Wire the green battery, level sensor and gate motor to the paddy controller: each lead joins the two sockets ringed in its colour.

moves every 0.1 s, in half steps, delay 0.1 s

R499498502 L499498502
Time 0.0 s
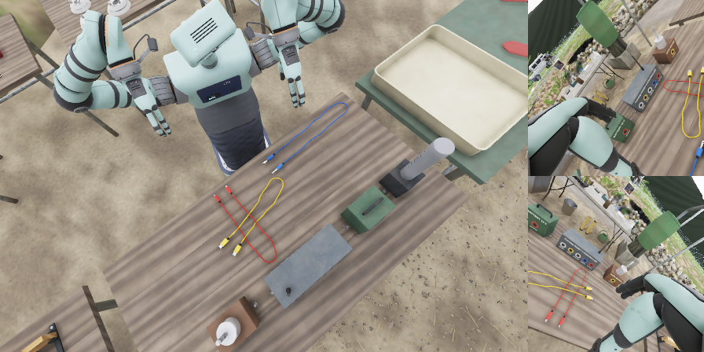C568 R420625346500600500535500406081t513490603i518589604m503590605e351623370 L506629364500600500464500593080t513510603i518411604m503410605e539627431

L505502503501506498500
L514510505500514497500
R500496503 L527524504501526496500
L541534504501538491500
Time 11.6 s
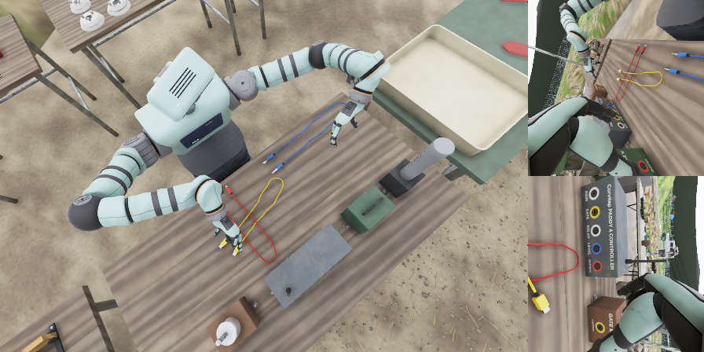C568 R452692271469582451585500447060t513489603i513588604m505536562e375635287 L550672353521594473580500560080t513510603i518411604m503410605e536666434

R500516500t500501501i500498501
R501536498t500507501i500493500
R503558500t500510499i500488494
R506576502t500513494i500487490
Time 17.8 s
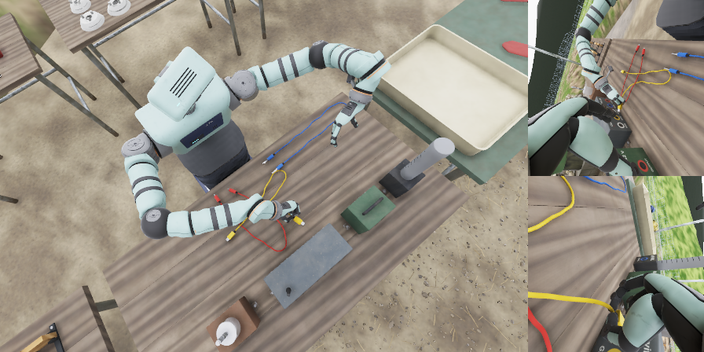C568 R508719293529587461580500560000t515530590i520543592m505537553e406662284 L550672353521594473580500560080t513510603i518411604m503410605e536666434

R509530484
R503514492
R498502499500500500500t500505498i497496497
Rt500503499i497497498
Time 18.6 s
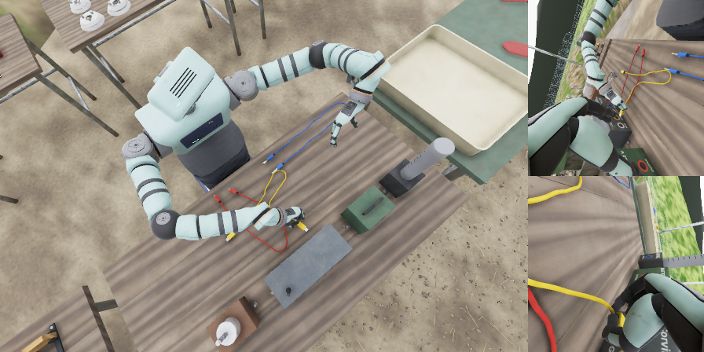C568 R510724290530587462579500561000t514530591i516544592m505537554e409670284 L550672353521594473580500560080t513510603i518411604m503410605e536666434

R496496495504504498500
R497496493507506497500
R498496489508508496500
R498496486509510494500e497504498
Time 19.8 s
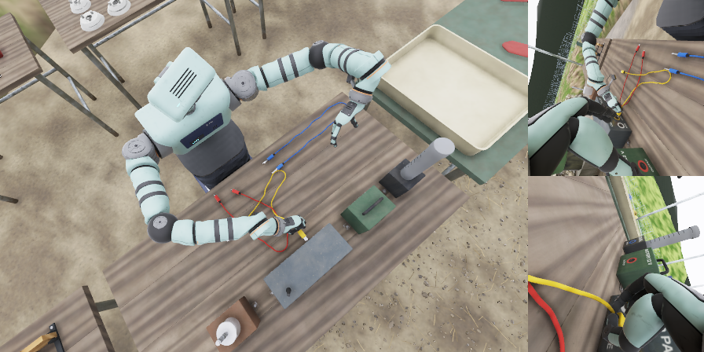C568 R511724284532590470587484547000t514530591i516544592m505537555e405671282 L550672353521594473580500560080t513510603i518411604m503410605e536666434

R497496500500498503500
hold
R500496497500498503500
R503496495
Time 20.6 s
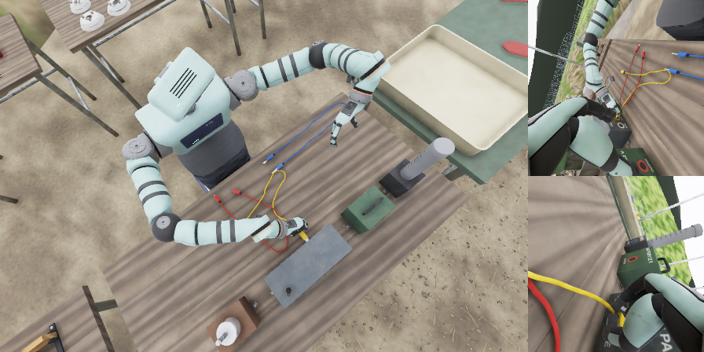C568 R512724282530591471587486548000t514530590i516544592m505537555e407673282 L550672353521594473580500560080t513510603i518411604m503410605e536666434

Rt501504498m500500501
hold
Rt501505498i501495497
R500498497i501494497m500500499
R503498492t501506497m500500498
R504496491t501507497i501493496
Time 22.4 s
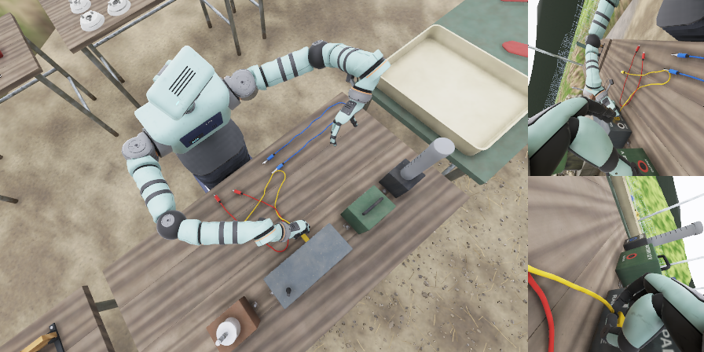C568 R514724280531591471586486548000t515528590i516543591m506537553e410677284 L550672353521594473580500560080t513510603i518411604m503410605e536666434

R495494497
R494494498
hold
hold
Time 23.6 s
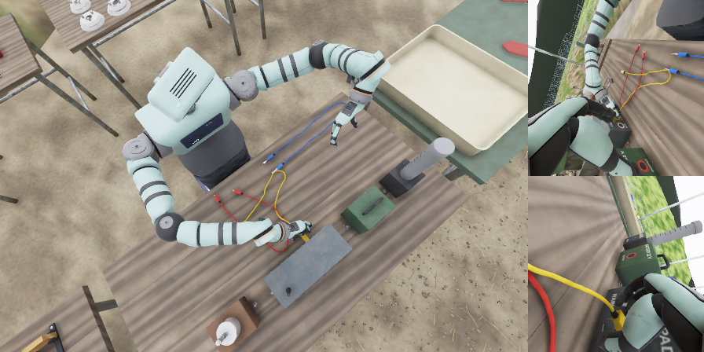C568 R514724279530591471587486548014t514521592i514558592m506537562e409676283 L550672353521594473580500560080t513510603i518411604m503410605e536666434

R495494504t500500499
R491480506i500498500
R486466510
R478454514498504499500e485456497
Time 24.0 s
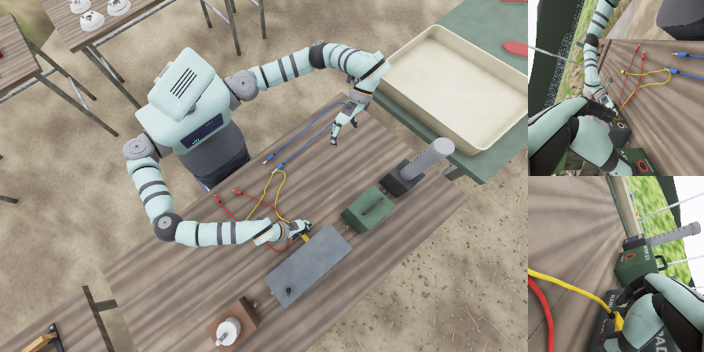C568 R513722280530591471587486548014t514521591i514558592m506537562e408675283 L550672353521594473580500560080t513510603i518411604m503410605e536666434

R464448516497512500500e475436497
R441458515493526503500e463418501
R420474513492540504500t500499500i500501500
R408488509492550504500
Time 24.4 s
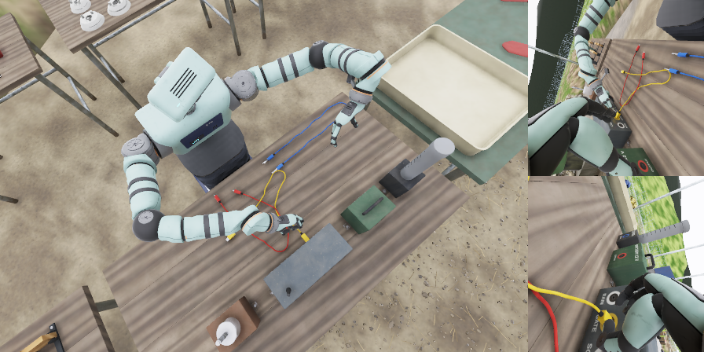C568 R503713283525590464593489535014t514521591i514558592m506537562e401660282 L550672353521594473580500560080t513510603i518411604m503410605e536666434

R403496506492556504500t500498500i500502500
R404498504492558504500
R406498502491558506500
R404498501491558509500
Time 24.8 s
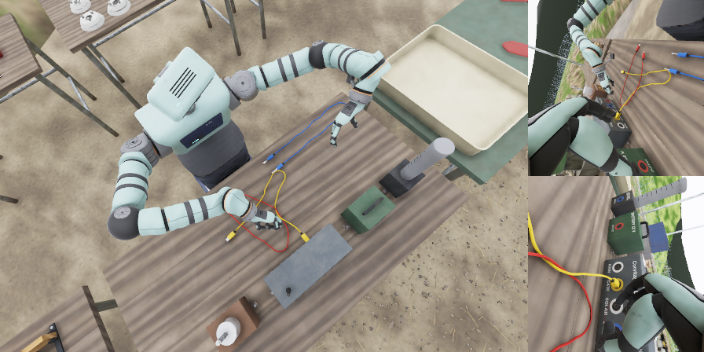C568 R482712283505588452599491495016t514519591i514560592m506537562e391649282 L550672353521594473580500560080t513510603i518411604m503410605e536666434

R404498504492558511500t499499500i499501500e504458522
R404498504494558513500e509452529
R406502502495558511500t500498500
R417516500495552511500i500501500
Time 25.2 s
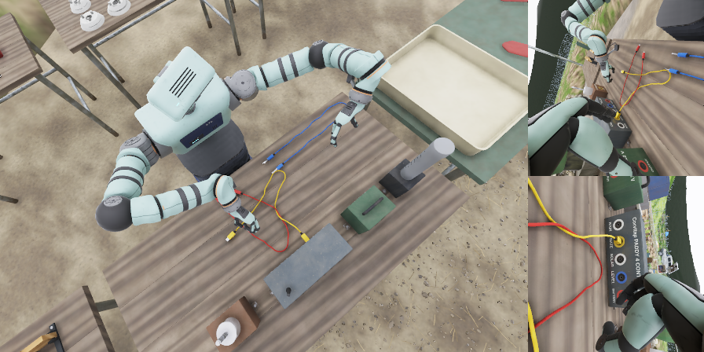C568 R460712283478585451588496454018t514518591i514561592m506537562e390639287 L550672353521594473580500560080t513510603i518411604m503410605e536666434

R431532501498542510500t500499500
R457548499500526507500
R481556499
R494548501500502503500
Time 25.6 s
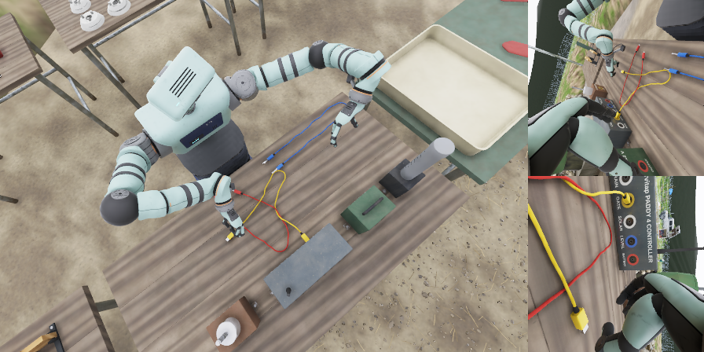C568 R448721283462582457574499433019t514517591i514561592m506537562e394637290 L550672353521594473580500560080t513510603i518411604m503410605e536666434

R496532502
R498514503
R497502500
R497498500
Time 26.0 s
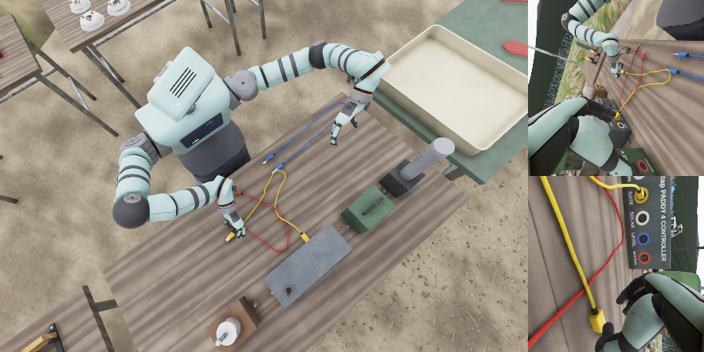C568 R447727283461582458574500432019t514517591i514561592m506537562e398641288 L550672353521594473580500560080t513510603i518411604m503410605e536666434

hold
hold
Re489534478
Re475562458
Re474570460
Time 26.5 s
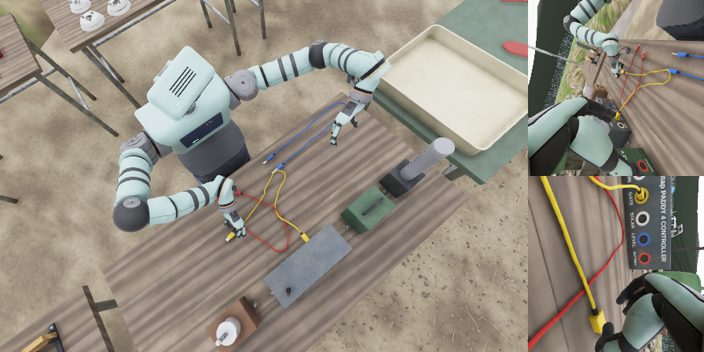C568 R448727284461582458574500432019t514517591i514561592m506537562e397644286 L550672353521594473580500560080t513510603i518411604m503410605e536666434

Re476574464
Re477574470
Re485560480
hold
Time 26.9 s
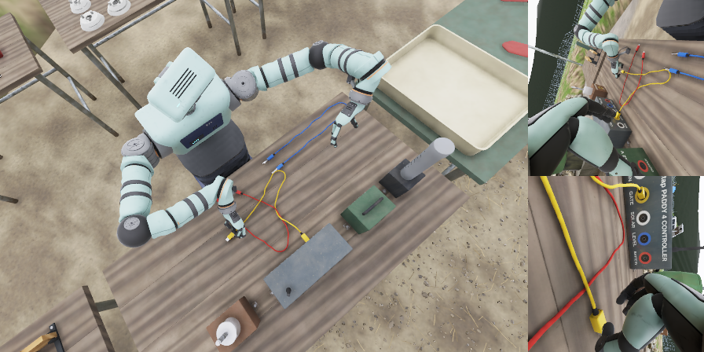C568 R448727283461582458574500432019t514517591i514561592m506537562e391659278 L550672352521594473580500560080t513510603i518411604m503410605e536666434

hold
hold
hold
R499510502500502500500t500502500i500498500
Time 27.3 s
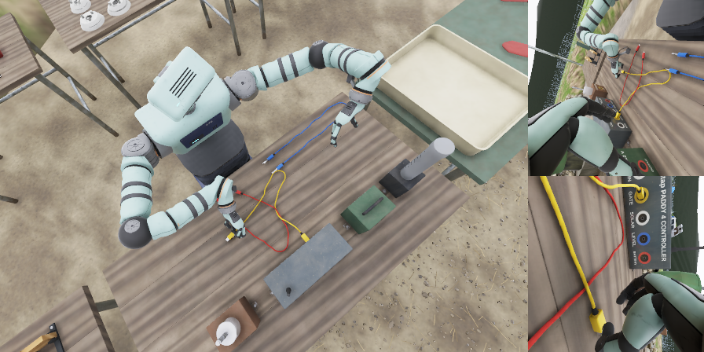C568 R447728283461582458574500432019t514517591i514561592m506537562e390662277 L550672353521594473580500560080t513510603i518411604m503410605e536666434

R498522503t501505500i501495500
R498522503
R498520503i501495500
R498516503t500502500
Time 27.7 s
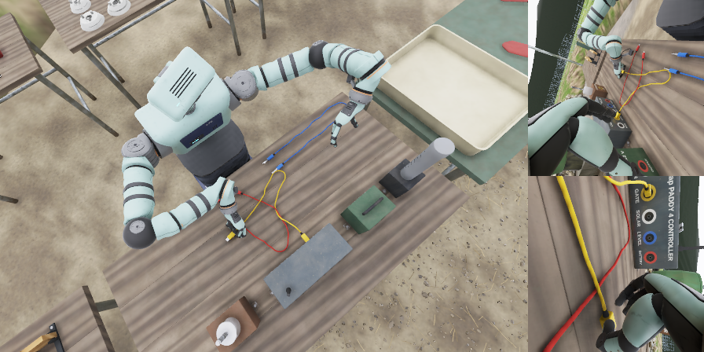C568 R447732284461582458573500432013t514521591i515557592m506537562e392665277 L550672353521594473580500560080t513510603i518411604m503410605e536666434

R499512502
R497506500t500499500
Rt500501499i500497499m500500499
Rt500503498i500495498m500500497
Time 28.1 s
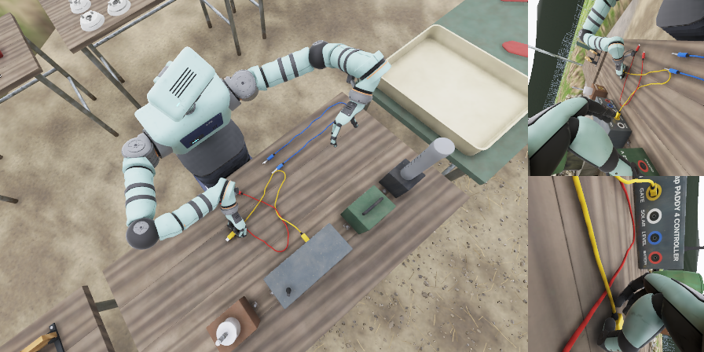C568 R448735284461582458573500432011t514522591i515555592m506537562e393667277 L550672353521594473580500560080t513510603i518411604m503410605e536666434

R497498500i501494498
Rt500504499i501495499m500500497
Rt501504499i501495499m500500497
Rt500503502i500498502m500500503
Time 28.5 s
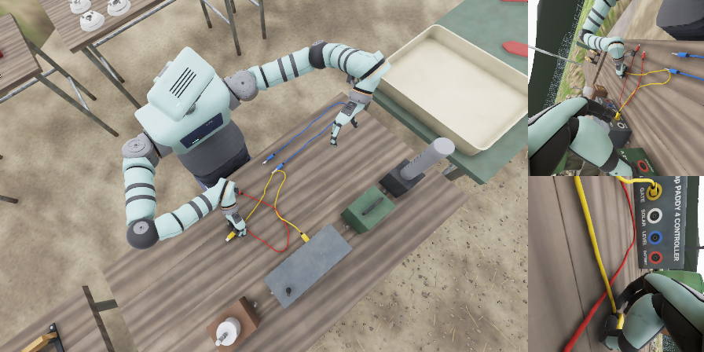C568 R448735284461582458573500432004t514526589i516549590m506537559e393667277 L550672353521594473580500560080t513510603i518411604m503410605e536666434

Rt500502502i500497502
Rt500502502i500497502
Rt500504500i500496500
Rt500505500i500496500
Rt500502499i500498499
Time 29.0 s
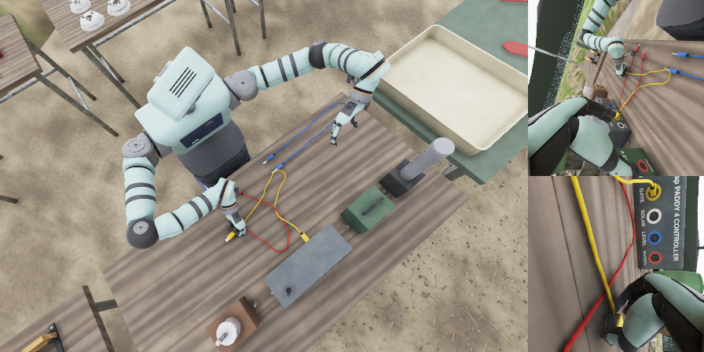C568 R448735284461582458573500432000t515528591i516546592m506537562e393667277 L550672353521594473580500560080t513510603i518411604m503410605e536666434

Rt501505498i501495498m500500499
Rt501507496i502493496m500500497
hold
Ri501493496m500500497
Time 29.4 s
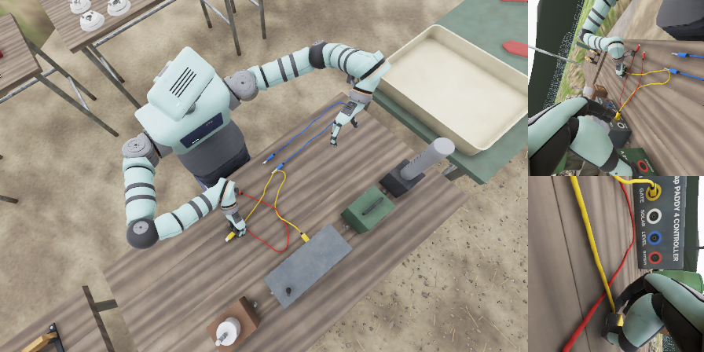C568 R448735284461582458573500432000t515530591i516545592m506537561e393667277 L550672353521594473580500560080t513510603i518411604m503410605e536666434

Rm500500497
hold
hold
Rm500500497
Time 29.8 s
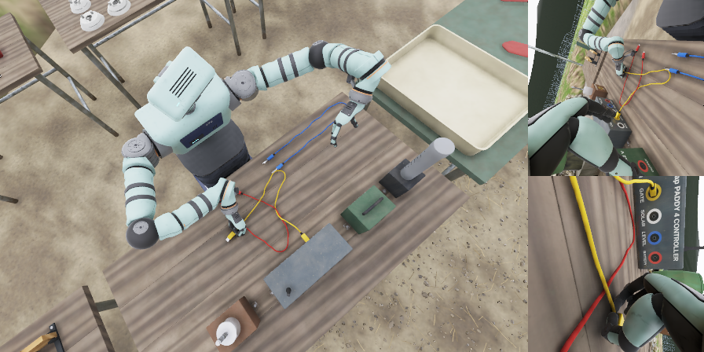C568 R448735284461582458573500432000t515530590i517544591m506537557e393667277 L550672353521594473580500560080t513510603i518411604m503410605e536666434

hold
R497496500
R497484500m500500498
R497468500t501505498i501495498m500501498
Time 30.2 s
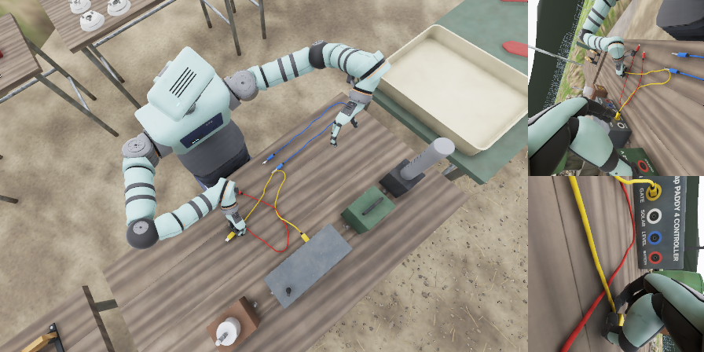C568 R448735284461582458573500432000t515530590i516544591m506537555e393667277 L550672353521594473580500560080t513510603i518411604m503410605e536666434

R497458500t500503499i500496499
R499456502i500497499m500500501
R499456502m500500502
R496454499500498500500
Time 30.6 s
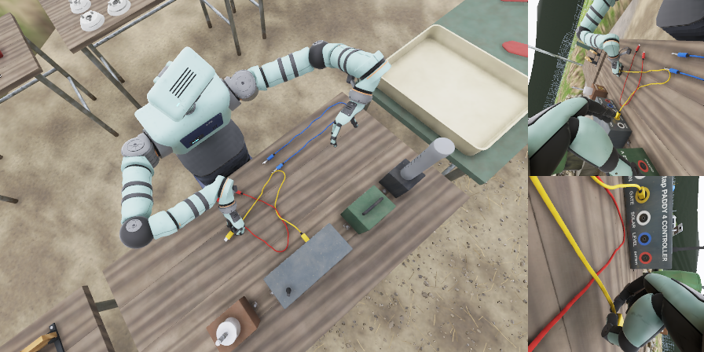C568 R448727284461582458573500432000t514530591i516544592m506538553e391662278 L550672353521594473580500560080t513510603i518411604m503410605e536666434

R493450493500492500500m500500502
R490448483500482500500
R483458469503468500500
R476470451504454498500t501504498
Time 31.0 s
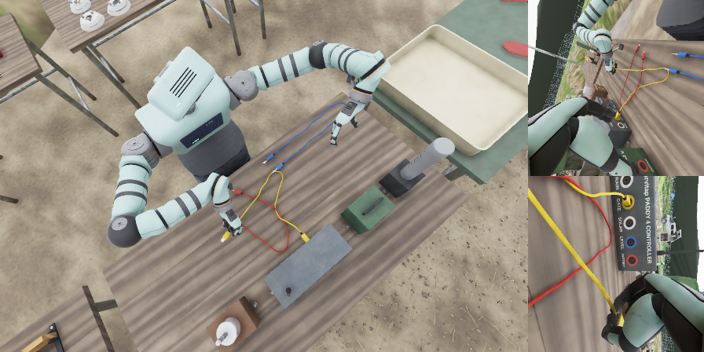C568 R447717282464582455578500437000t514530591i516544592m506537555e384657277 L550672353521594473580500560080t513510603i518411604m503410605e536666434

R471482443504446498500t501505498i501496498
R471490441504442498500t501506497i501495497m500500499
R472496439503440500500i501494497m500500498
R471498441503440500500t501507496i500494496
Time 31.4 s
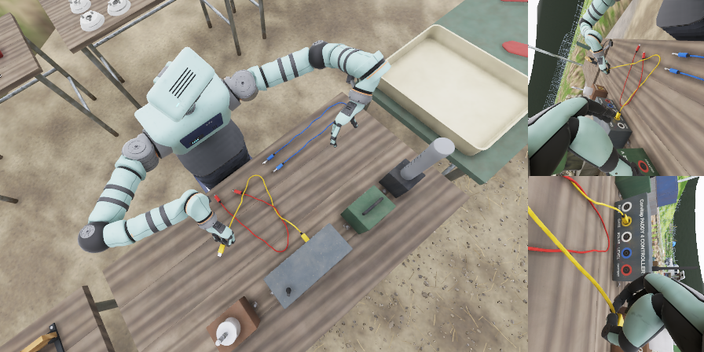C568 R442713270484584449596501472000t514530591i517544592m506537556e357664276 L550672353521594473580500560080t513510603i518411604m503410605e536666434

R471498441504440501500i500493496m500501498
R472498439506440499500
R474498436506442499500
R477500432503442500500
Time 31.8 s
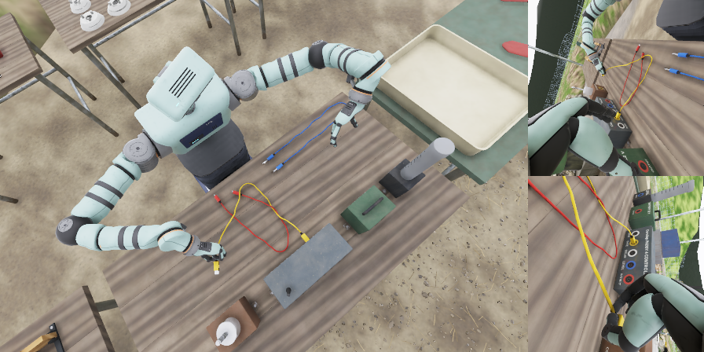C568 R438713258504586449599502512000t514530591i516544592m506538553e339665281 L550672353521594473580500560080t513510603i518411604m503410605e536666434

R484510432502444501500
R490520437502450501500
R504532449501468498500
R514542463500486497500
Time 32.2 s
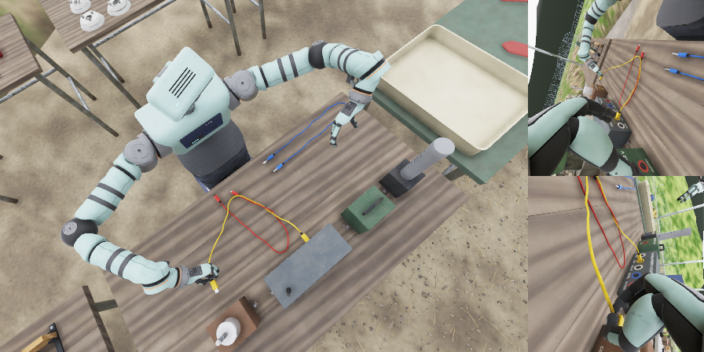C568 R434716241526588459583501555000t514530591i516544592m506538553e341670279 L550672353521594473580500560080t513510603i518411604m503410605e536666434

R514536476
R512524486
R505510496499500502500t501506497i501494497
Rt501504498i501496498
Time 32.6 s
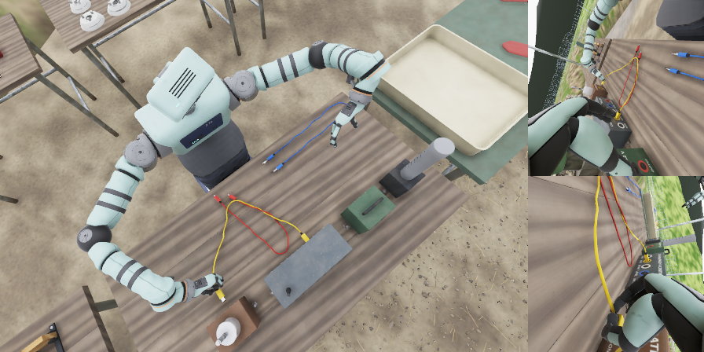C568 R437723234529587461580500560000t514530591i516544592m506538553e347677276 L550672352521594473580500560080t513510603i518411604m503410605e536666434

R499496502i501497498m500499501
Rm500499502
hold
Rm500500502
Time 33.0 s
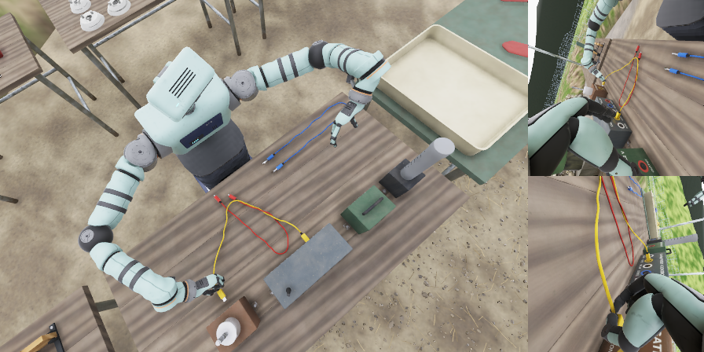C568 R438725234529587461580501561000t515530591i516544592m506537554e348677276 L550672353521594473580500560080t513510603i518411604m503410605e536666434

hold
hold
hold
R499496494498500496500
R499496487496500495500
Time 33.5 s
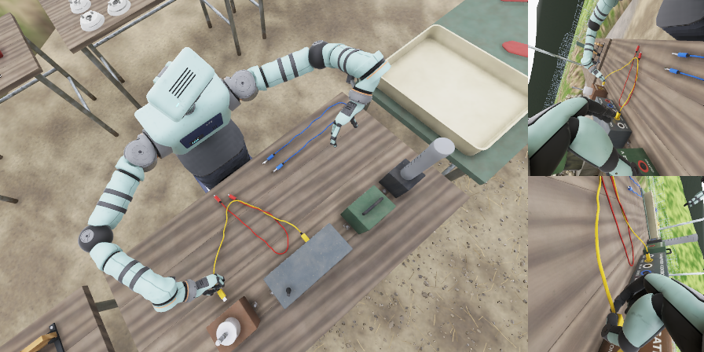C568 R438724234529587461580500561000t515530591i516544592m506537556e348677276 L550672353521594473580500560080t513510603i518411604m503410605e536666434

R500496483496500495500
R500496483497500493500
R499498487496500495500
R498496489496500495500
